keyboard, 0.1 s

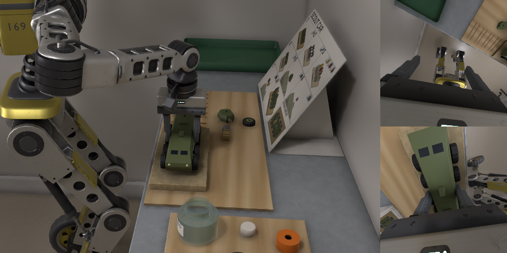R -11 589 982, 0 100 3, -100 0 6, 57. L -112 320 1490, 0 100 0, 16 0 -99, 110. Base. Camera 662, 1 50 87, 100 -1 0

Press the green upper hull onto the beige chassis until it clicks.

R> z15
